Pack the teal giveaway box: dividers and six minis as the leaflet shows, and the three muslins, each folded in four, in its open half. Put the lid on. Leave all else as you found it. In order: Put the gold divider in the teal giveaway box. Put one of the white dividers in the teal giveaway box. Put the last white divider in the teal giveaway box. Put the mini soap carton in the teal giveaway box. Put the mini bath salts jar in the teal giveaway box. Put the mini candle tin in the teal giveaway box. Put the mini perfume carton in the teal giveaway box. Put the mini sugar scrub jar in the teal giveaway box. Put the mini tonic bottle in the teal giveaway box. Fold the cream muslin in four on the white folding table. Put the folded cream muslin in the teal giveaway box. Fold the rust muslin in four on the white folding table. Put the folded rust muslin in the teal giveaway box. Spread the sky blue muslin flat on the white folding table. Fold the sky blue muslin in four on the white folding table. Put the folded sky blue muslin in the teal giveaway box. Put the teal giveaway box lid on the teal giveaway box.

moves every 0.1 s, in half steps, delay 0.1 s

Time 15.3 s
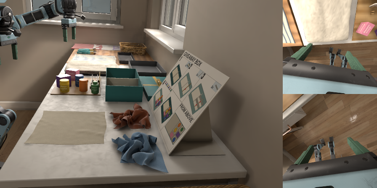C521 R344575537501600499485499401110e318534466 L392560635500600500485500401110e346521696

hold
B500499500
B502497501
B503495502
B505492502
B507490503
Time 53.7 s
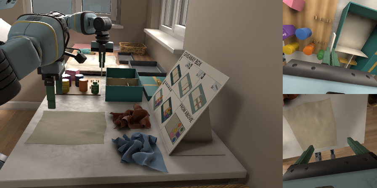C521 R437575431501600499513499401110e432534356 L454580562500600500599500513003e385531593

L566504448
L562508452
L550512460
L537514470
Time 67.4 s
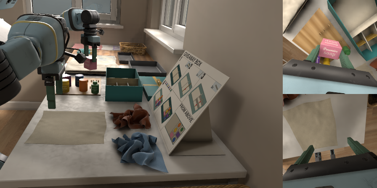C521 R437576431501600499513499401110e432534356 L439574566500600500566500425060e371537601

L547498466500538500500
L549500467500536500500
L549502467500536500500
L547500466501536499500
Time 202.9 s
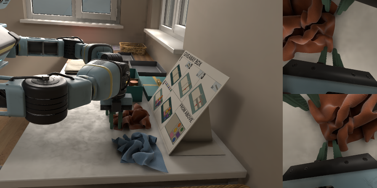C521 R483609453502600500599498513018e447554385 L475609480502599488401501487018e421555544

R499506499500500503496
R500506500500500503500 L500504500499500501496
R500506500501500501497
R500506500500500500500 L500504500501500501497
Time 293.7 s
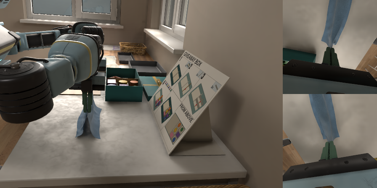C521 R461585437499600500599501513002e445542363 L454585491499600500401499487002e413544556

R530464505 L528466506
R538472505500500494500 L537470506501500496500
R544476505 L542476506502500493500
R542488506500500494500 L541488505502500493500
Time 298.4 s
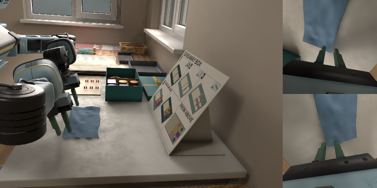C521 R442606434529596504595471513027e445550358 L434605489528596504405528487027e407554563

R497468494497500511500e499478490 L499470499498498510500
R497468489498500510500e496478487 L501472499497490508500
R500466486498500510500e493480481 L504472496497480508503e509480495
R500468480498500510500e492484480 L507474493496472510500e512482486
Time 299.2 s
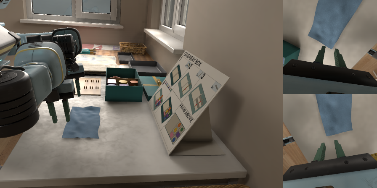C521 R442592428514599502598486513030e442543351 L436594487514599503409514462030e410547561

R503472475498500510500 L513478488494466508500
R503474475498500507500 L513482488496466507500
R503478475500500506500 L514488486496464504503
R503482475499500504500 L513492482497464503500
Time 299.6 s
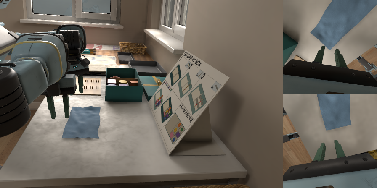C521 R442586423508600501599492513030e440541346 L439589485507600502421507440033e412545557

R505484473499500504500 L513494482499466501500
R503486472 L515496480499466501500
R503486472500500503500 L515498480499464501500e513490479
R503486475 L513496479499464504500
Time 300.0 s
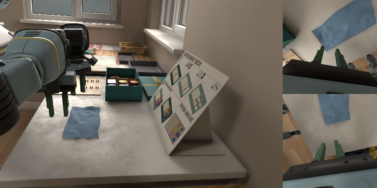C521 R443582418505600501599495513030e437540341 L441588481505600501436505423036e415545553

R503486475500500503500 L513496479497464503503
R503488472 L513496479499466501500
R503488472500500503500 L515496480499466501500
R502486473499500504500 L515496480499464501500
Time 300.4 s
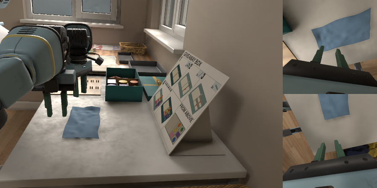C521 R444579412503600501599496513030e434539336 L445587476503600501462502407039e418543548

R503486475 L515498480499464501500
R503488475499500501500 L513498479499466501500
R503488475e486490483 L512498480497470503503
R503490483500500503500 L509498486499478501500
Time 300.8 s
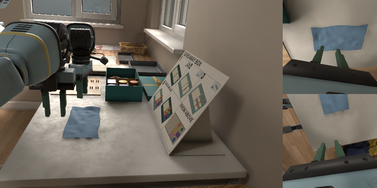C521 R444576406501600500599499513030e432539332 L448587472501600501488501401039e421543544

R502494490 L506498492500486500500
L504498496500492500500
R500500497
hold
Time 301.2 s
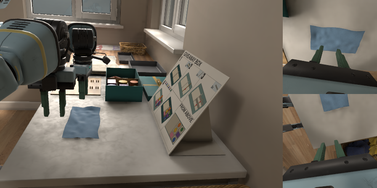C521 R445575403500600500599500513030e430538330 L449586470500600500500500400042e422543542

hold
hold
L500508497
L500516494500498500500e503504494
L502530487500494500500e504510493
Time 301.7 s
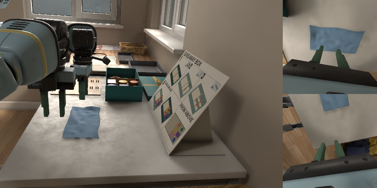C521 R445575403500600500599500513030e430538330 L449587469500600500500500400042e422543541

L503542483500492500500e506514489
L505548482500490500500
L506548480500490500500
L503548483500492500500
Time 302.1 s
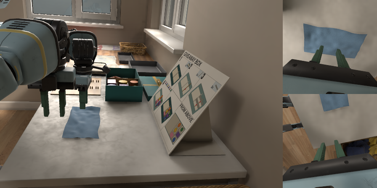C521 R445575403500600500599500513030e430538330 L450596466500600500507500400042e423546539

L503544486500494500500
L502538490
L500532494
L500526497
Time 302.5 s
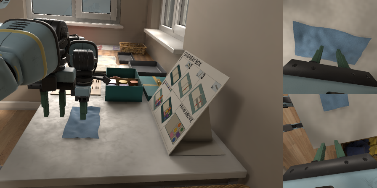C521 R445575403500600500599500513030e430538330 L451604463500600500510500401042e425551536

L501522499
L500516500
L500512500
L500508500
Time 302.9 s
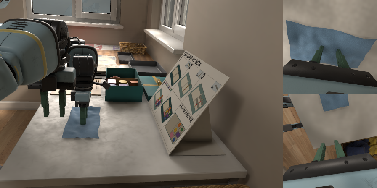C521 R445575403500600500599500513030e430538330 L451609463500600500510500401042e425554536

L500506500
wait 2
L500506500500500500495
hold
L500506500500500500495
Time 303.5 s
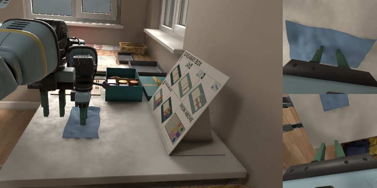C521 R445575403500600500599500513030e430538330 L451609463500600500510500400039e425554536

L500506500500500500495
L499506501500500500495
L499506501500500500495
L500506500501500501495
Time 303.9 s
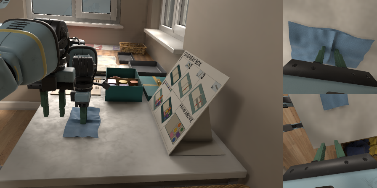C521 R445575403500600500599500513030e430538330 L451609463500600500510500400030e425555536

L500506500500500503495
L500506500499500501495
L500506503500500500495
L499506501500500500495
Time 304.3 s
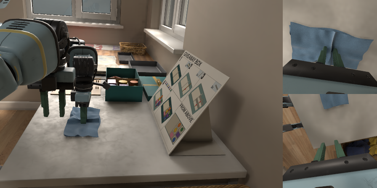C521 R445575403500600500599500513030e430538330 L451609463500600500510500401020e425555536

L500506500500500500495
L500506500500500500495
L500506500500500500496
L500506500501500501497
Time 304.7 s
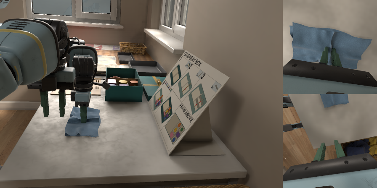C521 R445575403500600500599500513030e430538330 L451609463500600500510500401011e425555536

hold
L499506501500500500497
hold
L499506501500500500497
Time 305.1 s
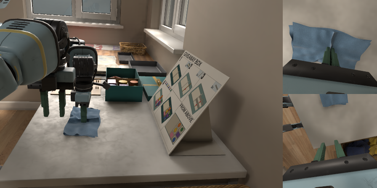C521 R445575403500600500599500513030e430538330 L451609462500600500510500401002e425555536

hold
hold
L499506501501500501505
hold
hold
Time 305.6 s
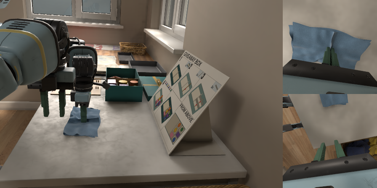C521 R445575403500600500599500513030e430538330 L451609462500600500510500401002e425555536

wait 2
L499502501
L499496501
L499486501
L500474500
L500468500e500478503
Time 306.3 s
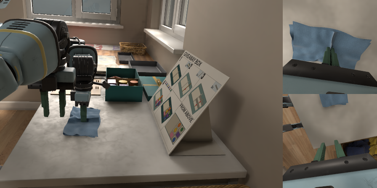C521 R445575403500600500599500513030e430538330 L451608463500600500510500401002e425554536

L500468500e500476503
L500466500499500501500
L500466500
L500468500
